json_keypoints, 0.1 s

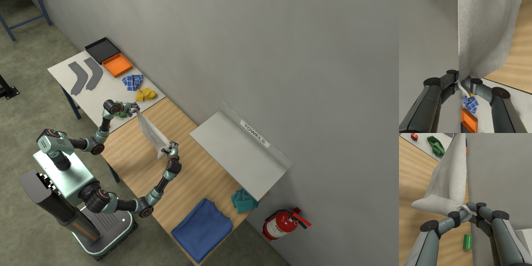R 627 -183 345, 53 69 -50, 69 -1 73, 0, tips 0 -5 141, 12 8 146, -12 7 145. L 628 182 350, 70 -7 -71, -71 7 -71, 0, tips 0 3 141, 12 -5 144, -12 -7 144. Base. Camera 61 -795 1944, 41 30 -86, 71 -69 10
{"right": {"points": [562.8, -265.3, 404.3, 619.8, -182.8, 337.6, 633.5, -183.0, 352.1], "thumb": [0.0, -4.5, 140.8], "index": [11.5, 8.4, 145.6], "middle": [-11.5, 7.2, 144.7]}, "left": {"points": [543.4, 191.0, 434.8, 620.5, 182.9, 342.7, 634.7, 181.5, 356.8], "thumb": [0.0, 3.4, 140.5], "index": [11.5, -4.7, 144.5], "middle": [-11.5, -6.8, 144.1]}, "base": [0.0, 0.0, 0.000]}

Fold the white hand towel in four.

{"right": {"points": [564.8, -264.5, 403.8, 620.2, -183.5, 334.0, 632.4, -180.8, 349.7], "thumb": [0.0, 16.9, 126.6], "index": [11.5, -14.4, 133.0], "middle": [-11.5, -12.8, 133.7]}, "left": {"points": [543.6, 192.5, 431.8, 620.6, 183.5, 339.7, 634.7, 181.9, 353.8], "thumb": [0.0, -17.4, 126.9], "index": [11.5, 14.3, 133.2], "middle": [-11.5, 13.8, 133.1]}, "base": [0.0, -0.3, 0.000]}
